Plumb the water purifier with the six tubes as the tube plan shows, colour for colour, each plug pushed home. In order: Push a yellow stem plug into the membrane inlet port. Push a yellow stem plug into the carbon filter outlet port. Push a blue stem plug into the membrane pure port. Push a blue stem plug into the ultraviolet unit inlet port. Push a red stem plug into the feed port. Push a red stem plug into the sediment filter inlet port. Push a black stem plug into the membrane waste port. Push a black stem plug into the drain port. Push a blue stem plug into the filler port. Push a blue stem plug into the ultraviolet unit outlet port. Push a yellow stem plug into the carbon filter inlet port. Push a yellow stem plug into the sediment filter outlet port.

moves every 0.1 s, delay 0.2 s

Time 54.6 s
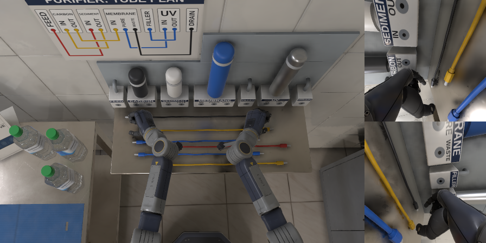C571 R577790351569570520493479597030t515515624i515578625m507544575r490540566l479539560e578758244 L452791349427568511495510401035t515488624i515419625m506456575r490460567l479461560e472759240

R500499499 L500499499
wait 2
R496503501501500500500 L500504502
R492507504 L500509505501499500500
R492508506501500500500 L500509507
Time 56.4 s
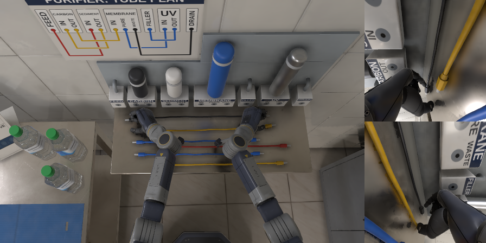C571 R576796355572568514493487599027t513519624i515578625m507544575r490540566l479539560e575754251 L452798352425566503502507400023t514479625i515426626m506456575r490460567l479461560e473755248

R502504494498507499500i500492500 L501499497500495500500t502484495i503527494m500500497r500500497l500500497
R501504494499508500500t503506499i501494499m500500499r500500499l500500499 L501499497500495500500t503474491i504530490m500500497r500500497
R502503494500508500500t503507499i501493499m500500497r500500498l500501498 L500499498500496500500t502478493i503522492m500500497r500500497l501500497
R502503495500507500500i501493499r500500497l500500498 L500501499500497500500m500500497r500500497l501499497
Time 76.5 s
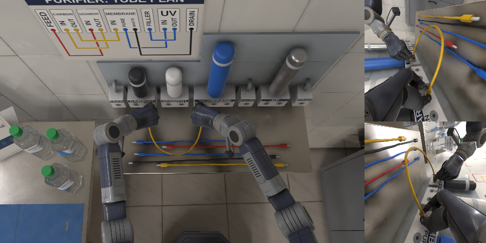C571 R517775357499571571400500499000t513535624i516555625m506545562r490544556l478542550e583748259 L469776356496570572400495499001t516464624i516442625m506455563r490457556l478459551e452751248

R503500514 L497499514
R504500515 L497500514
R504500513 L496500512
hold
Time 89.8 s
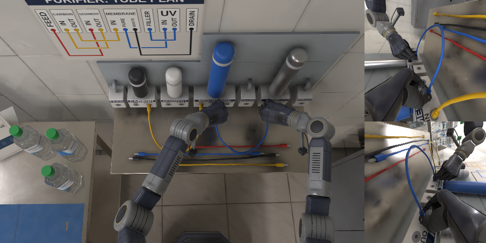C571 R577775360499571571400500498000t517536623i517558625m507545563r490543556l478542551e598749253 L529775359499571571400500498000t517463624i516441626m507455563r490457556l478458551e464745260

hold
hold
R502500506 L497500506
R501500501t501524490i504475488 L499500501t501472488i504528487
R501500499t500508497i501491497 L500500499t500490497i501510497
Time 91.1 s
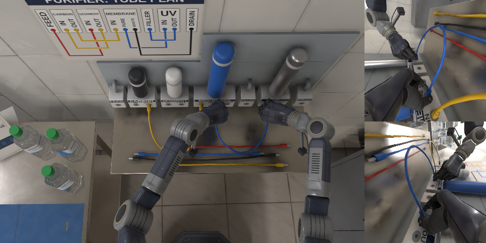C571 R578775360499570571400500499007t518531623i516563625m507545563r490543556l478542551e598750252 L529775359499571571400500498008t517468625i516436626m507455564r490457556l478459551e464746259

R509489474501516500500i499501500m500499509r500498507l501498506 L476491471500485500500m499499504r500500503l500500503
R510494470501518500500t498499500i499501500r500500504l500499503 L473494468501482500500m499500502r500500502l500500502
R510497470501519500500m499501504r500500504l500500502 L473497468501481500500m500500502r500500502l500500502
R509499471500519501500l500500502 L475499469501480500500m500500502l501501502
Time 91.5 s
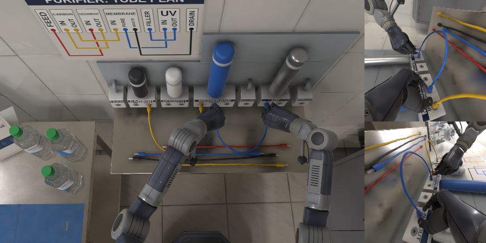C571 R581770352509570571401500513009t516530624i516564625m507543569r490541560l478540554e597756243 L523770351489571570401500485011t515472625i515434626m507456571r490459563l479460557e461752251

R509500471500519501500m500500502r500500502 L476500470501480500500m500500502
R509500471501519500500r500500502 L477500469500481500500r500501501
R508499470501519500500m500500501l500500502 L478500469500481500500m500500501
R506499470500519500500r500499501 L480500469501480501500
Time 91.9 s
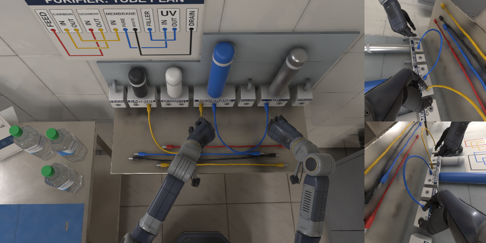C571 R585769341526569567407499537010t515529624i515565626m506544573r490541564l478540557e590763228 L512769338472570566408501460011t515471625i515434626m506456573r490459565l479461559e464761234

R506500471500519500500 L482500469501480501500
R506500472500518500500l501500501 L483500469500481500500
R505500472501518500500 L485501469500481500500
R505501471500519499500 L487502469500481501500
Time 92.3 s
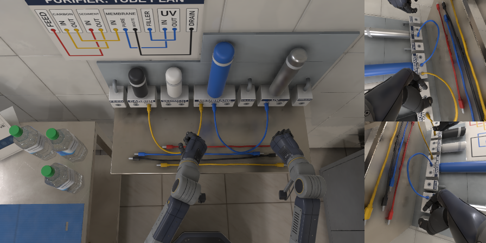C571 R590769326546569556424498565010t515529624i515565626m506543574r490540566l478540559e583766214 L501769323453569555426502433011t515471625i515435626m506456574r490460566l479461559e468765220

R505503472500519499500 L488504470500481501500
R504509475501519500500 L490510473500481500500
R503515478501519500500 L492516477501481500500
R503522485500520500500 L493523484501481501500
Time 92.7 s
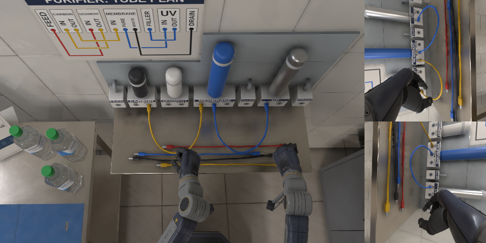C571 R593770313560569541445498583010t515529624i515565626m506543574r490540566l479539560e579766202 L495770310439569540448503415011t515471625i515435626m506456574r490460566l479461559e471766211

R502527493500520500500 L494528491500481501500
R502529498500519500500 L495531498500481500500
R501530502501518500500 L496531502500482500500
R501531504501517500500 L498531505500483500500
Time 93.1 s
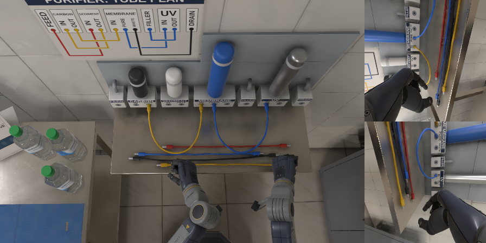C571 R594779306569569523472497596010t515529624i515565626m506543574r490540566l479539560e578766197 L491779302430568522474504404011t515471625i515435626m506456574r490460566l479461559e471767210

R500529508501514500500 L499530510500486499500
R500517522501508500500 L499519527500492499500
R500504536 L499507543500497500500
R499499540500501501500 L500499546e503487543
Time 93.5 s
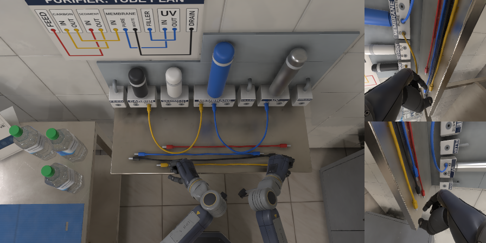C571 R595791307573568507494496600010t515529624i515565626m506543574r490540566l479539560e581766204 L490791303427568505497504400011t515471625i515435626m506456574r490460566l479461559e471765221

R499498536 L500496540e503487536
R499497526 L499494529i500501499e503489524
R500496516 L500494516e502493515
R500497506 L500496506
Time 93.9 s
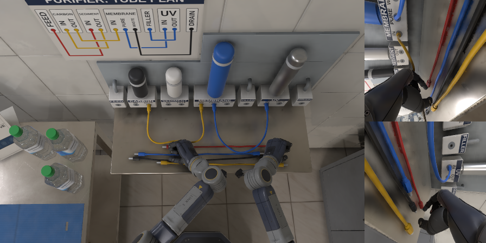C571 R595794322573568503499496600010t515529624i515565626m506543574r490540566l479539560e584765222 L489795320427568501502504400011t515472625i515435626m506457574r490460566l479461559e473760239

L500498501
R499499499 Lm500500501
hold
hold
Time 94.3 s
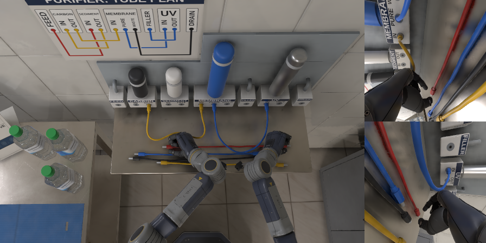C571 R595793329573569504499495600010t515529624i515565626m506543574r490540566l479539560e585764227 L489793327427568502502504400010t515472625i515436625m506456574r490460566l479461559e473759243

Lm499500500
R500501500 L499501500i499499501
R500504501 L499504501
R500506502 L500507502
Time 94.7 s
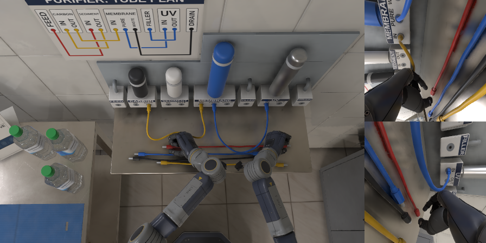C571 R595793329573569504499495600010t515529624i515565626m506543574r490540566l479539560e585764227 L490793327427568502501504400010t515472625i515436625m506457575r490460566l479461559e473759243

R500508501 L500508501
R500508500 L500507500m500499500
R499505499 L500505499
R499502499 L500503499i500500499m501499500
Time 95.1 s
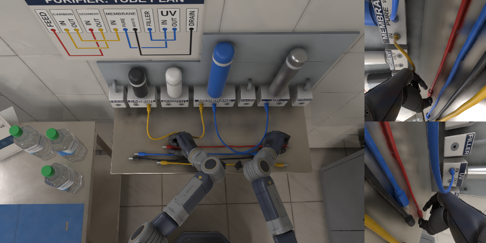C571 R595796330573569504499495600010t515529624i515565626m506543574r490540566l479539560e585764228 L489796328427568502502504400011t515472625i515435626m506457574r490460566l479461559e474758243

hold
R500500499
R500500499t500503500i500496500 Lt500495500i500504500
Rt500504500i500495500 Lt500494500
Ri500495500 Lt500494499m500501500
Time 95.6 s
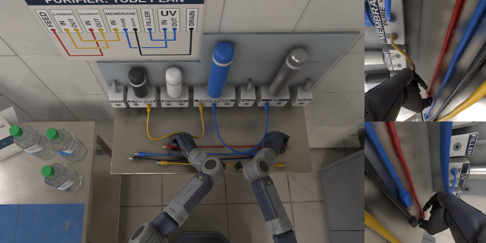C571 R595798330573569504499495600010t515529624i515565626m506543574r490540566l479539560e585764228 L489798328427568502501504400011t515471625i515435625m507456574r490460566l479461559e474758243

Rt500503500i500494500 Lt500494499i500505500
Rt501503500i501494500 Lt500495500
Rt500499500i500498499 Lt501495499i501505499
Rt502510497i502489496m500500499r500500499l500500499 Lt502483494i503517494m500500498r500499498l500499498
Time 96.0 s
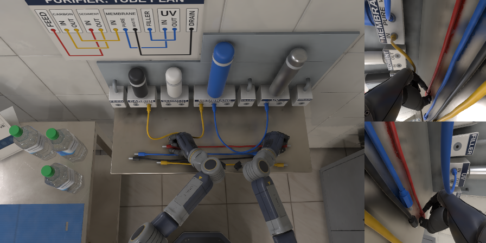C571 R595798330573569504499495600004t515533624i515560626m506543574r490540566l479539560e585764228 L489798328427568502501504400003t515466624i515439626m507457574r490460566l479461559e474758243

Rt503520493i504480491m500500497r500500497l500500497 Lt503472488i505527488m500500497r500500497l500500497
Rt504528488i505474487 Lt504470487i506529487m500500497l501500497
Rm500500497r500500497 Lm500500497r500500497l501500498
Ri503474487m500500497r500500497l501500498 Lm500500497r500500497l501499498
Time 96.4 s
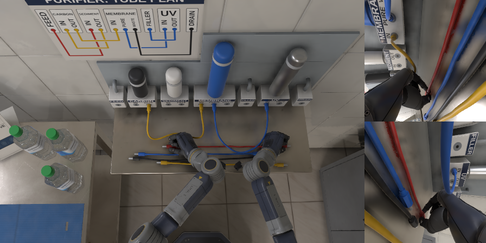C571 R595798330573569504499495600002t515533624i517557625m506544573r490540565l479540559e585764228 L489798328427568502501504400000t515464624i516441626m507457572r490459564l479461558e474758243

Rt504526489m500500497l501501498 Lm500500497l500500498
Rm500500497r500500497l501501498 Lm500500497r500500497l500500498
R500497498t504522491i504478490m500500497r500500497l500500498 L500497498
R500487494t503514496i502486495m500500497l500500498 L500487493m500500497r500499497l500499498
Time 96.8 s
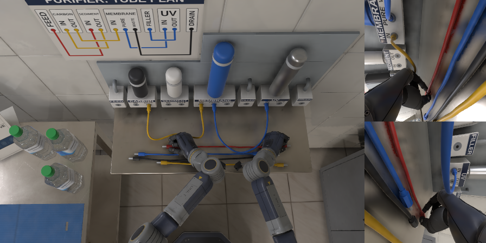C571 R595798330573569504499495600001t514535623i517557625m506544569r491540561l479540556e585764228 L489798328427568502501504400000t514464624i516441626m507457569r491460561l479460555e474758243

R500477488t503512496i502489496m500500497r499501497l500500498 L500477486
R499478474t503512497m500500497l500501498 L499478470
R497483463500499500500t502514496i502487495m500500497l500501498 L496484456500501500500i506528486m500499498r499499498l500499499
R492482466500494499500m500501498r500501499 L492483460499505502500
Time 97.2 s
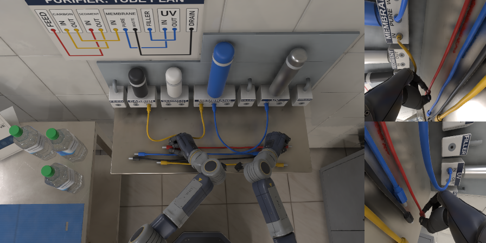C571 R595793327572569504499495600002t515534624i516557625m506544566r491540558l479540553e585765226 L490793326427569502501504400000t514464624i516441626m507457565r491459558l479460553e473759241

R487478477499489499500t502517494i502484494r500502499l500501499 L487479472497510504500
R483477488499486499500t503519493i504482493m500501499 L484478485495514505500
R480478494499484500500t503517494i503483494 L483479494494516505500m500499499r500498499l500499499
R477478497499482500500t502512496i502488496r500501499 L483479498494517505500
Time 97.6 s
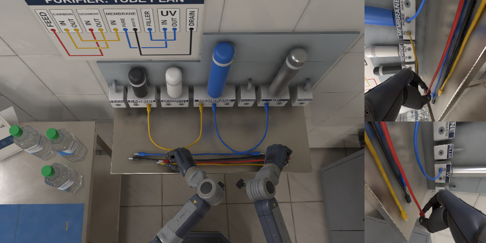C571 R591784314572569510490496599002t515534624i516557625m506545563r490541556l478541551e582767212 L486784310426567507493503400000t514464624i516442626m507456564r490458556l478459552e470765225

R475479499499482500500t502513496i499486495 L482479500494517505500
R471481502500482500500t502511496i501487495 L481481503495517506500
R468483506500483500500 L479484506495517506500
R465488509499483500500 L478488510494517505500
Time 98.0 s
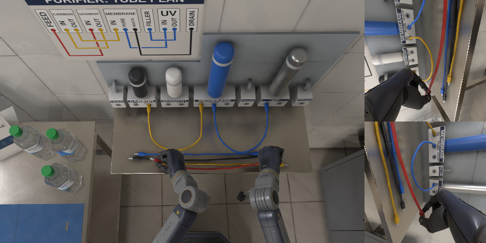C571 R581775314567569528464497593002t515534624i516558626m506545562r490543556l478542551e582767208 L479775310425563520468492406001t514464624i516442626m507455563r490457556l478458551e469766215

R463492512499482500500t502512496i502488495 L477492514494517505500
R461496514500482500500 L478496516495517505500
R460498515500482500500t502514496i502487495 L479498517495517505500
R459499515499482500500e506496526 L479499517495518505500
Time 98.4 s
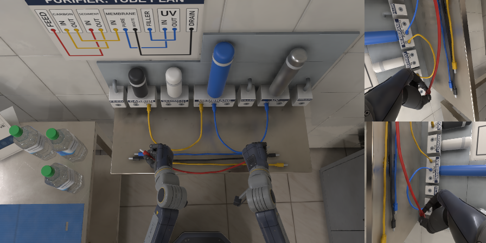C571 R566770318558569544441498581003t515534624i516557625m506545562r490543555l478542551e583767213 L470770315427560534446481418001t514464624i516442626m507455563r490457556l478458551e469766213

R457499516499482500500t502517494i503484494 L479499517495518505500
R456499516500483501500t502519493i503482493 L479500518495517505500
R454500516500483501500t503522492i504479491 L479500518494517505500
R453500515499483500500t502524490i504476489 L479500517494517505500
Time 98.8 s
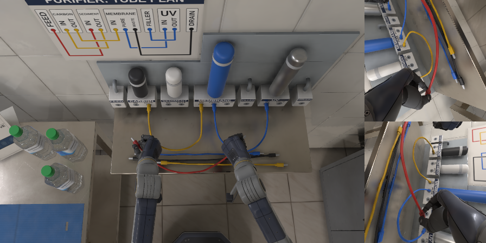C571 R547769326544569557421499562002t516534624i516557625m506545562r490543555l478542551e585765225 L461769323434558548429471436001t514464624i516442626m507455563r490457556l478458551e466766218

R452499515499483500500t503526489i505474487 L480499517495516505500
R452499515500483501500 L481499517495516505500
R453500515500484501500 L482500516495516504500
R453501516500484501500 L483501516495515504500e476485520
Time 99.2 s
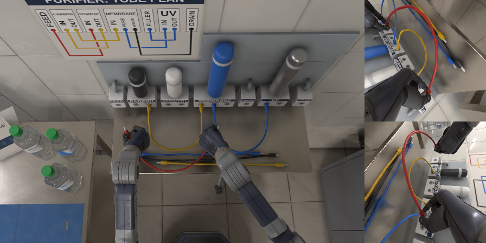C571 R528769333531570565410500543001t515535624i516558625m506545562r490543555l478542551e584760239 L453770331441557557419461456001t514464624i516442625m507455563r490457556l478458551e457762226

R453502517500484501500 L484502517495515504500
R454505518499484501500 L486504519495515505500
R457507518499484500500 L490506519496514504500
R467507517500487501500 L495507517497512503500
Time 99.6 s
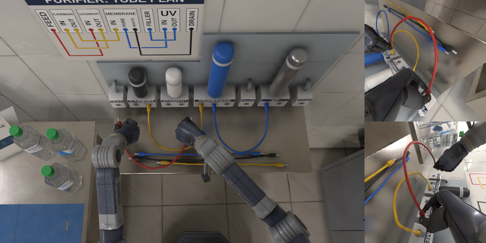C571 R504770341512570570401500517001t515535624i517557625m506545562r490543555l478542551e579752253 L444770340454559566414452482001t514464624i516442625m507455563r490457556l478458551e448756235

R478508515500491501500 L498508515497509502500
R489508512500495501500 L500507512
R498505509 L501505508500501501500
R502502504t503523491i504477490 L502502504
